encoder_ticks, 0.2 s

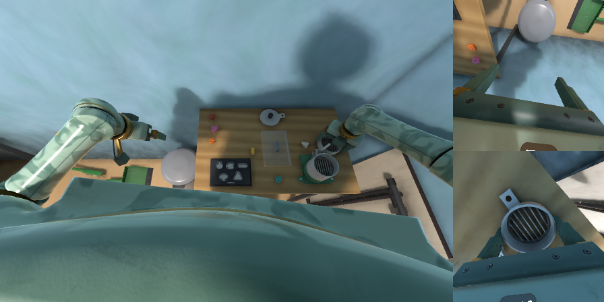R joints 49 49 -74 72 81 -70 -106, 469 -390 24, 7 -5 -100, -47 -88 1, 91. L joints -6 46 -10 132 65 -105 68, 352 308 163, 33 -1 -94, 0 100 -1, 110. Torso joints 367. Base. Camera 114 7 669, 39 5 -92, 12 -99 0
2606,2603,1203,2862,2971,1257,844,91,1985,2569,1933,3553,2787,849,2826,110,367,0,0,2048

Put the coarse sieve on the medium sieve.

2606,2603,1203,2861,2972,1256,843,79,1985,2569,1933,3553,2787,848,2826,110,367,0,0,2048
